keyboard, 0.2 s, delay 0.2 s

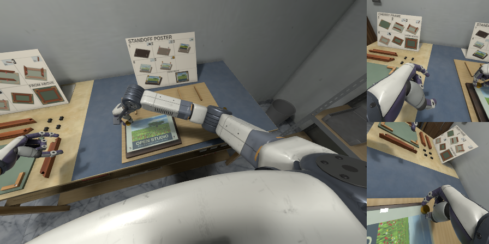R -285 517 347, 0 100 0, -95 0 32, 3, tips 2 34 125, 28 58 126, 6 45 70, -10 42 61, -21 41 56. L -485 434 190, 48 77 42, 66 0 -75, 38, tips 11 -9 124, 21 -88 125, 5 -36 72, -9 -34 63, -20 -35 59. Base. Head -15 56. Camera 585, 0 83 56, 100 0 0

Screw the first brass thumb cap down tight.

R> x3 thumb 2 0 0 index -3 1 0 L> x1
